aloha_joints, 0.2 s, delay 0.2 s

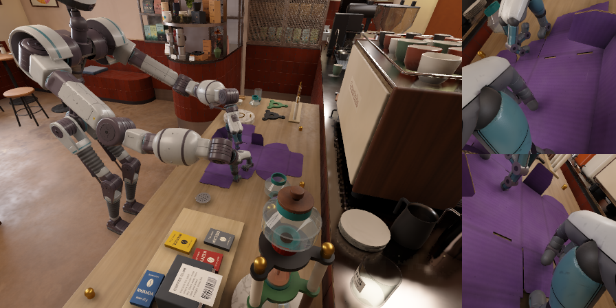R joints 78 14 -21 40 66 -69 -78, 967 -172 6, 21 9 -97, 32 93 16, 25, tips 23 25 134, 25 87 135, 8 54 93. L joints 74 22 -48 75 58 -64 -16, 858 33 23, 2 0 -100, -64 77 -1, 43, tips 20 -14 153, 21 -101 155, 8 -54 91. Torso joints 483. Base. Camera 1146 -990 693, -23 79 -57, 96 29 1
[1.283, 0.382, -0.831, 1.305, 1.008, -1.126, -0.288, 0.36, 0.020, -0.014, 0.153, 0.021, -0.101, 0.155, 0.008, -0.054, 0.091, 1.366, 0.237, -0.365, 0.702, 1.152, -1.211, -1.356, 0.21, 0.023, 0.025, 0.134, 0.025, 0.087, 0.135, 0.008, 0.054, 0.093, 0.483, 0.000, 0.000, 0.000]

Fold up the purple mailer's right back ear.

[1.268, 0.376, -0.836, 1.277, 1.010, -1.103, -0.313, 0.39, 0.022, -0.012, 0.153, 0.022, -0.104, 0.155, 0.008, -0.054, 0.091, 1.362, 0.238, -0.326, 0.701, 1.199, -1.212, -1.391, 0.07, 0.028, 0.036, 0.131, 0.025, 0.088, 0.135, 0.009, 0.054, 0.093, 0.481, 0.000, 0.000, 0.000]
